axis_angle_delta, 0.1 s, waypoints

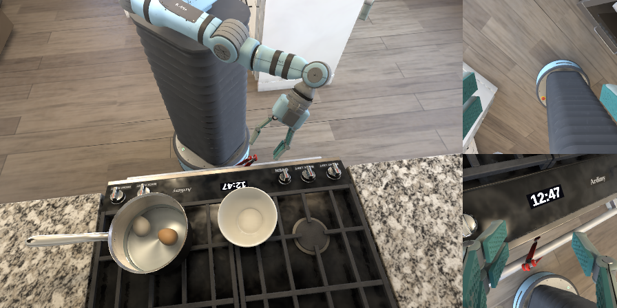R 528 -258 267, -13 -63 -77, -88 -28 38, 70. L 552 212 446, 0 0 -100, 0 -100 0, 120. Camera 702 -605 905, -32 36 -87, 78 63 -3

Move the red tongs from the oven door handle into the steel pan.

right position: -0.8 2.9 -3.4; rotation: 0.20 0.60 0.78 9.4
left position: -0.1 0.0 0.1
